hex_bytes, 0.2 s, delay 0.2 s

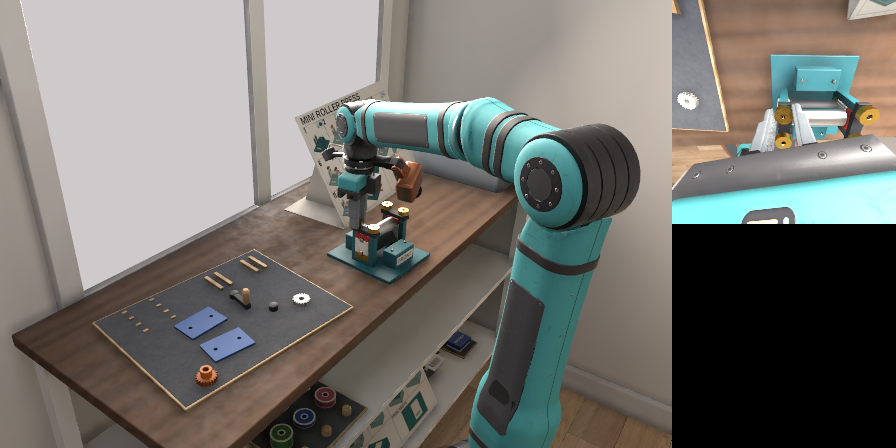R 57 627 1186, 0 100 0, 45 0 89, 24. Camera 740, 1 47 88, 100 -2 0

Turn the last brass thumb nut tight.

7FE7F87AB800800800A5A
